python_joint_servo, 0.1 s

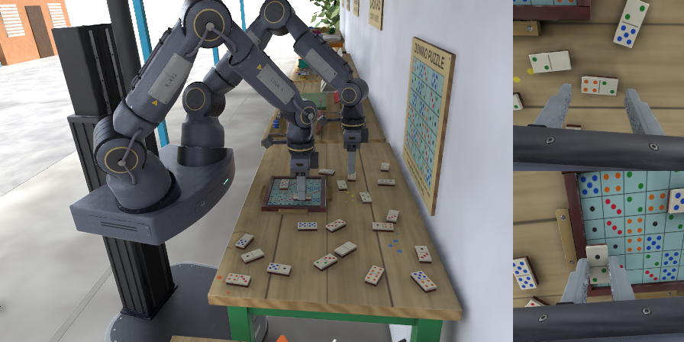R joints -38 53 -6 97 -17 43 36, 418 40 44, 0 0 -100, -19 98 0, 22. L joints 1 43 -4 90 -24 48 19, 519 243 46, 0 0 -100, -12 99 0, 61. Torso joints 397. Base. Camera 660 -826 518, -36 84 -41, 93 36 -8
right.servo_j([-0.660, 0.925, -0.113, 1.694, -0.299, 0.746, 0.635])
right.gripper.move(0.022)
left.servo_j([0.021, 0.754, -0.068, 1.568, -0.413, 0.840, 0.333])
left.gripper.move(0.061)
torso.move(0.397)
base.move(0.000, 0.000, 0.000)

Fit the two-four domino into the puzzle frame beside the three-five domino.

right.servo_j([-0.658, 0.941, -0.112, 1.693, -0.303, 0.732, 0.632])
right.gripper.move(0.000)
left.servo_j([0.031, 0.787, -0.075, 1.565, -0.418, 0.807, 0.333])
